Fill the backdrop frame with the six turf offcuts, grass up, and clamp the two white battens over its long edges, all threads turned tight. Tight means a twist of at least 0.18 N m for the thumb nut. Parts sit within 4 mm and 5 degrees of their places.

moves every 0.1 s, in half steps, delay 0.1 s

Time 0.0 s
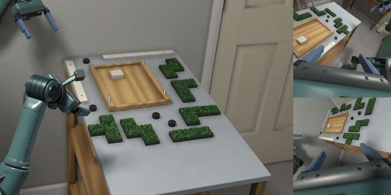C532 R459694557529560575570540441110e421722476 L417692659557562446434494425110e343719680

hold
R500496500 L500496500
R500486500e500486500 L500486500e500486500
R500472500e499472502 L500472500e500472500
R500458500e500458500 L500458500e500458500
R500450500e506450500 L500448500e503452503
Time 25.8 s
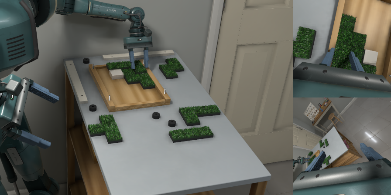C532 R457661477577560524498540408110e370689456 L509742698514590459406500466048e430677699

L500502500500498500500
L500500500500498500510
L502500501500500500508
hold
hold
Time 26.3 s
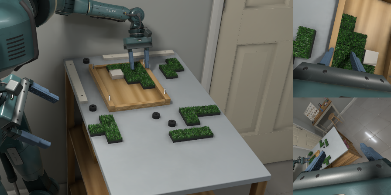C532 R456661477577560524498540408110e370689456 L509743698515590460406500466056e430678699

hold
hold
L498484499
L500464497
L505444491
L514438478500500500516
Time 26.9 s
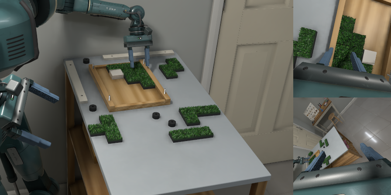C532 R457661477577560524498540408110e370689456 L509739698515590460406500466056e429676700

L533450452500502500500
L548472425e536508488
L561494403500504500500e552534473
L570506389
L574510384500504500500
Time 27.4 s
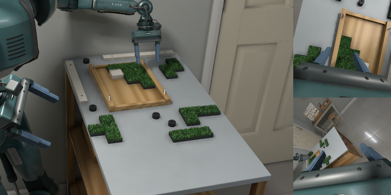C532 R456661477577560524498540408110e370689456 L518729683514591460406500467072e435675699

L577510381498504499500
L578510383498504499500
L577508384501504498500
L575508383501504498500
L573510386498504499500
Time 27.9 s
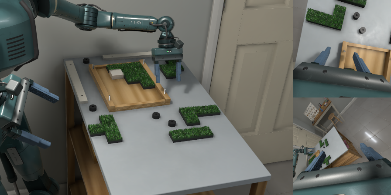C532 R457661477577560524498540408110e370689456 L538732652512591459404500471072e456686682

L567510396498504499500
L559508411
L541504435501502498500
L525502461
L511502483
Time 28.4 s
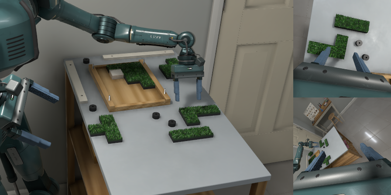C532 R457661477577560524498540408110e370689456 L554734627511591459403500474072e473686662

hold
hold
hold
hold
L502510494
L503520490
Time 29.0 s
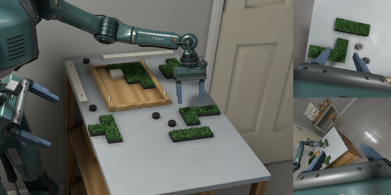C532 R457661477577560524498540408110e370689456 L555734625511591459403500474072e475685660

L506534481500498500500
L508544478
L507544477500498500500
L504534483
L503522490
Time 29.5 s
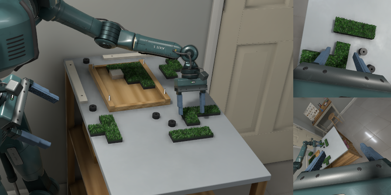C532 R457661477577560524498540408110e370689456 L557744620511591459404500473072e476687654

L501514496
hold
L500502500
hold
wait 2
L500500500500500500466
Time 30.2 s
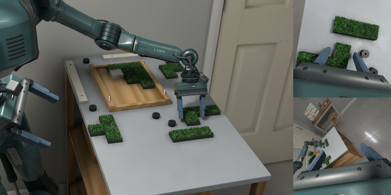C532 R457661477577560524498540408110e370689456 L557746619512591459404500473072e477687652

hold
hold
hold
hold
hold
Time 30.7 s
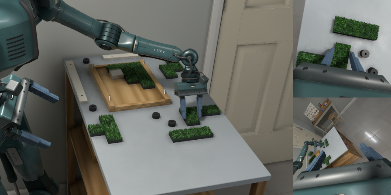C532 R457661477577560524498540408110e370689456 L557746619512591459404500473048e477687652

L500492500
L500476500e497502503
L500450500
L500426497
L500422500
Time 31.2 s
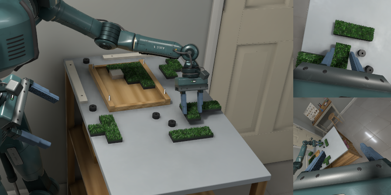C532 R457661477577560524498540408110e370689456 L557739619512591459404500473048e476687653

L500438500
L500466500
L500484500
hold
hold
